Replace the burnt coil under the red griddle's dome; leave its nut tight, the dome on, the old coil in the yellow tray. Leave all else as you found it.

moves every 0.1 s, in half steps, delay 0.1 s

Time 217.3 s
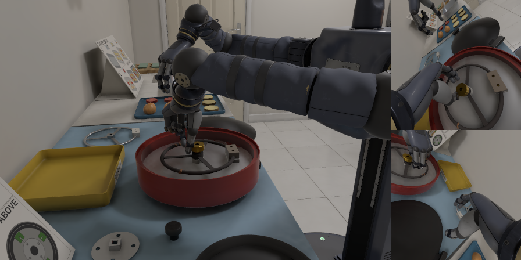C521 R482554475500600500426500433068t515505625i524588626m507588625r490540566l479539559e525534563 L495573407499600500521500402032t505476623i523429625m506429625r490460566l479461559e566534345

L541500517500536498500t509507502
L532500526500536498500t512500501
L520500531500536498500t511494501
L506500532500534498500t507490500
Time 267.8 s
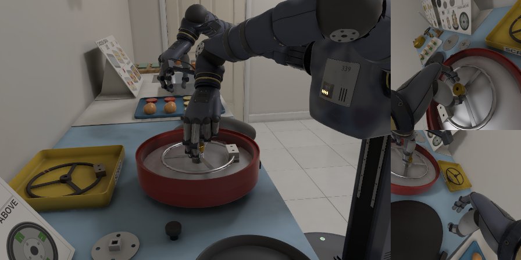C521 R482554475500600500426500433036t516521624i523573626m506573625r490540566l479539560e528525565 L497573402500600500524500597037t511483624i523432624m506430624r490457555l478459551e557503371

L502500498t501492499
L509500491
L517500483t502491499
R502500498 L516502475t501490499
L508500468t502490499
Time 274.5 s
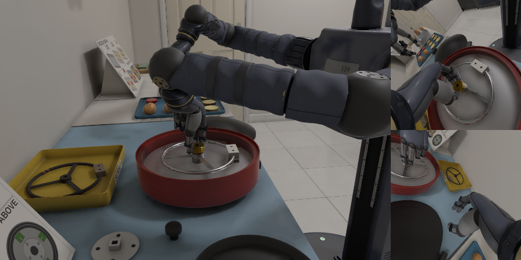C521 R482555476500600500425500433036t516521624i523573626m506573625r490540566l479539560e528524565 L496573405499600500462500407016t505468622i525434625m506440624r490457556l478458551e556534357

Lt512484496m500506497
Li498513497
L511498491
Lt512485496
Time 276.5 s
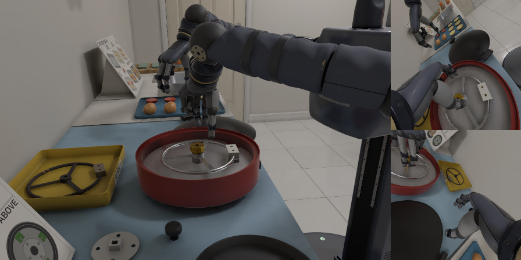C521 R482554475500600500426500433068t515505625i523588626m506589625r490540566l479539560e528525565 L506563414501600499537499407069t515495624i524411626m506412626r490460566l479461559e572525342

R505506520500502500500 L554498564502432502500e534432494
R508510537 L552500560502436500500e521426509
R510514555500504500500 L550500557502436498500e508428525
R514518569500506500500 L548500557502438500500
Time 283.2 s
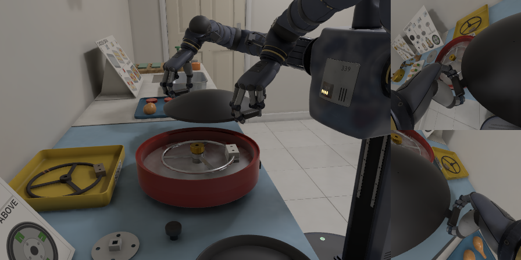C521 R482563484500600500421500438050t515514624i524579625m506579625r490542556l478542551e534529572 L530563423501600500579499561050t515486624i524421625m506421625r490458556l478458551e572488365

R475496398500490500500 L497496416500488502500
R475496396498490500500 L497498416498488502500
R475496396498488502500 L495498418498490500500
R475498398500488502500 L495496418500490500500e547516451
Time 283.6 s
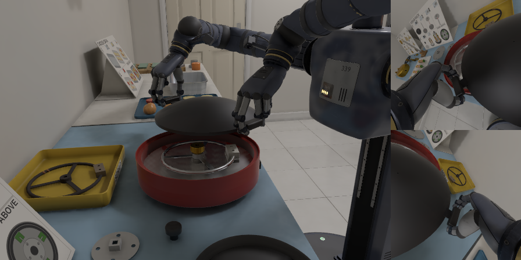C521 R476563462500600500427500432050t515514624i524579625m506579625r490542556l478542551e520526554 L529563405500600500574500568050t515486624i524421625m506421625r490458556l478458551e581492351

R477496398500490502500 L495496418500488500500
R477496398500490500500 L497496418498488500500
R477496398500490500500e470490406 L497498420498490500500
R478498404498490502500e478494412 L495500426500490502500
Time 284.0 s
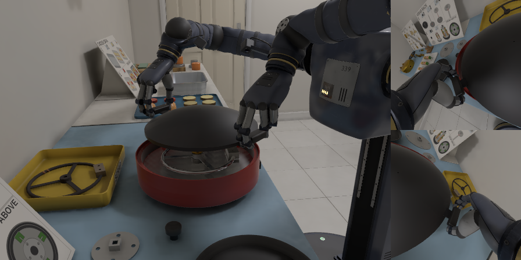C521 R470563439501600501432501427050t515514624i524579625m506579625r490542556l478542551e511524533 L528563387501600500568499573050t515486624i524421625m506421625r490458556l478458551e591497341

R484504433498492502500e486500437 L497506448500492502500
R492512465 L500512472
R497508490 L501508492
hold
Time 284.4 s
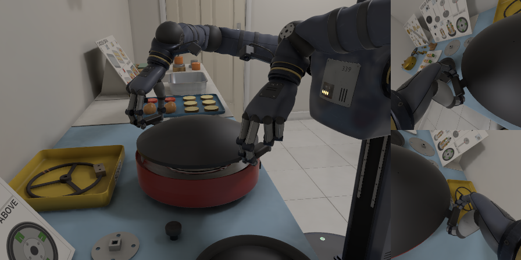C521 R468565429500600500435500424050t515514624i524579625m506579625r490542556l478542551e509525524 L527565379500600500565499576050t515486624i524421625m506421625r490458556l478458551e595501337

hold
hold
hold
hold
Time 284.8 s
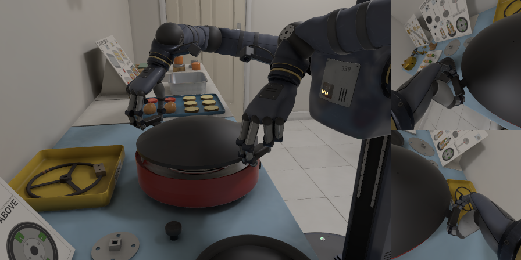C521 R468565429500600500435500424050t515514624i524579625m506579625r490542556l478542551e509525524 L527565379500600500565500576050t515486624i524421625m506421625r490458556l478458551e595501337

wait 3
R502496502
hold
Lt501470493m500515496r500499500
hold
hold
R502504500 L502506500
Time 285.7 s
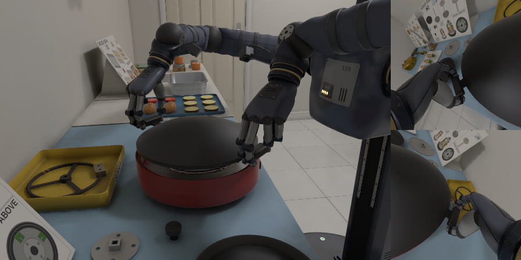C521 R468565429500600500435500424050t515514624i524579625m506579625r490542556l478542551e509525524 L527565379500600500565500576050t515486624i524421625m506421625r490457556l478458551e595501337

R502514502 L502514502
R502518502 L502516502
R502514500 L502514500
R502510500 L502512500
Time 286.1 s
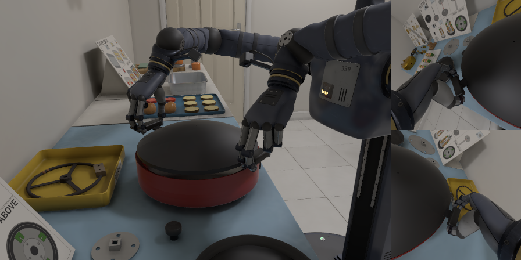C521 R468569429500600500435500424050t515514624i524579625m506579625r490542556l478542551e509526524 L527569379500600500565500576050t515486624i524421625m506421625r490457556l478458551e594502337

R504508500 L502510500
R502510502 L502510502
R502510502 L502510502
R502506500 L502506502
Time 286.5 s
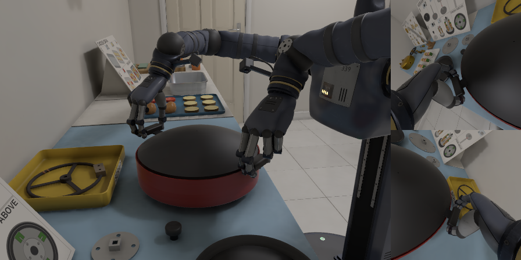C521 R468572429500600500435500424050t515514624i524579625m506579625r490542556l478542551e509528525 L527572379500600500565500576050t515486624i524421625m506421625r490457556l478458551e593503337

L502500500
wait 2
Rt501515498i499492499m500492498 Lt500485498i499507499m500508498
R502498500t500499500i500499500m500499500 Lt501500500i500500501m500501500
Rt500499500i500502500m500501500 L502498500t500501500i500498500m500499500
Rt500498500i500503500m500503500 Lt500502500i500497500m500497500
Rt500497500i500504500m500504500 Lt500503500i500497500m500496500
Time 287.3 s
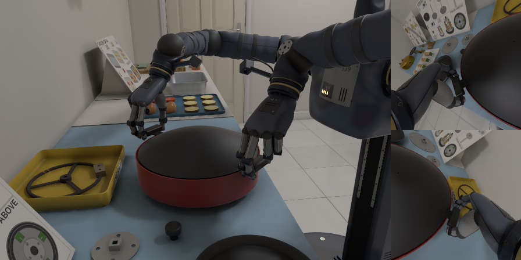C521 R468572429500600500435500424055t515511624i524581625m506581625r490542556l478542551e509528525 L527572379500600500565500576055t515488624i524418626m506418626r490457556l478458551e593504337

R500494500t500493500i500507500m500508500r500499502l500499501 L500496500t500508500i500493500m500493500r500501502l500501501
R500480500r500497503l501498504 L500480500m500494500r500500504l501502505e506486506
R500462500t500496500i500504500r500498506l500499503 L500462500t500505500r500501504l500501504
R500446502t500499500r500499504l501498505 L500446502t500501500i500499500m500499500l501502504
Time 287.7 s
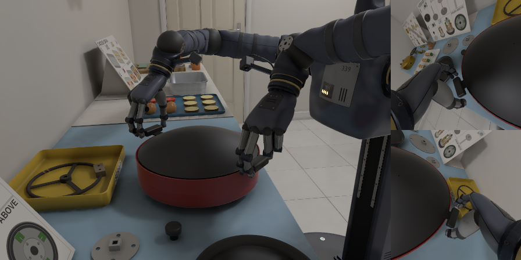C521 R468568429500600500435500424068t515504625i524587625m506588625r490540559l478541554e509526524 L527568379500600500565500576069t515495624i524412626m506412625r490457560l478460554e595501337

R500436502t500501500i500501500r500500503l500500503 L500438500r500503504l500501504
R500430500t500501500r500500502l500500503 L500428500r500502505
R500426500r500500502l500500502 L500424500l500499503e519472511
R502436500r500500502 L500436500l501500502
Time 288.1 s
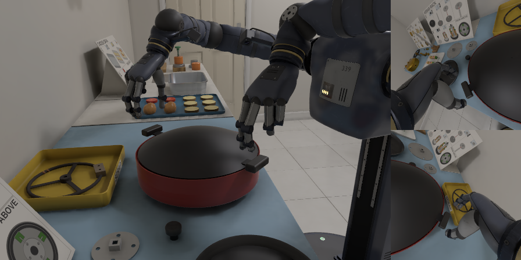C521 R468553429500600500435500424068t515505624i524588625m506588625r490540563l478540558e510520523 L527553379500600500565500576069t515495624i524411626m506411625r490460565l478461558e599496338

R502454502r500500502 L500454502r500500501l501500501
R500476500r500500502l501500501 L498478500r500500501
L498494500500498500500
L500500500
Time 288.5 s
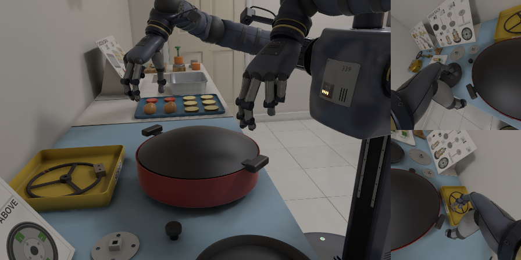C521 R468547430500600500435500424068t515505624i524588625m506588625r490540565l479540559e511517522 L527547379500600500565500576069t515495624i524411626m506411625r490460566l479461559e600494339

Rl500499501
hold
hold
hold
hold
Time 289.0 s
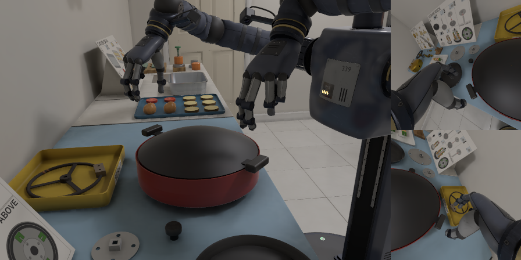C521 R468547430500600500435500424068t515505624i524588625m506588625r490540566l479539560e511517522 L527547379500600500565500576069t515495624i524411626m506411625r490460566l479461559e600494339

hold
R500500500
R498500500
hold
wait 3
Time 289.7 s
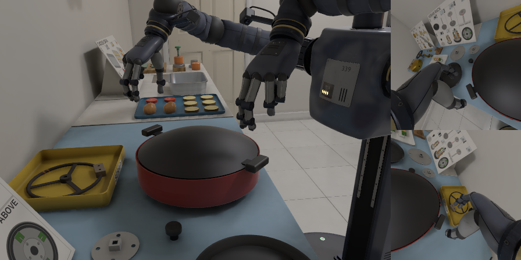C521 R468547429500600500435500424068t515505624i524588625m506588625r490540566l479539560e511517522 L527547379500600500565500576069t515495624i524411626m506411625r490460566l479461559e600494339

hold
hold
hold
hold
